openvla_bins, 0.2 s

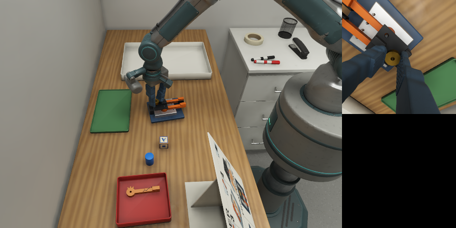R -71 -47 965, -3 69 72, -77 45 -46, 23. Base. Camera 736, 3 -69 -73

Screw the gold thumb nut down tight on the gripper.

127 125 131 125 191 194 40 128 128 128
